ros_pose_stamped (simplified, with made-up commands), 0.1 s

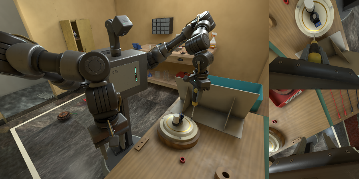R 490 -271 247, 1 0 -100, 0 -100 0, 56. L 469 234 233, 0 0 -100, -89 46 0, 29. Base. Camera 783 -356 634, -74 47 -48, 57 82 -7
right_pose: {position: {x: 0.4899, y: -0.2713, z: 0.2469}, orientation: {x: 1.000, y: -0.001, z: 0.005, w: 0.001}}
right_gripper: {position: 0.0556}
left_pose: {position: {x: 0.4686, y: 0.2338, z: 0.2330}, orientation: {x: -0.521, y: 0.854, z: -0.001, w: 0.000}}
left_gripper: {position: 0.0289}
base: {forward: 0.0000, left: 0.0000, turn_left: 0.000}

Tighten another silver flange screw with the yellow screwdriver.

right_pose: {position: {x: 0.4901, y: -0.2712, z: 0.2467}, orientation: {x: 1.000, y: -0.001, z: 0.005, w: 0.001}}
left_pose: {position: {x: 0.4670, y: 0.2345, z: 0.2328}, orientation: {x: -0.742, y: 0.671, z: -0.001, w: 0.001}}
left_gripper: {position: 0.0000}
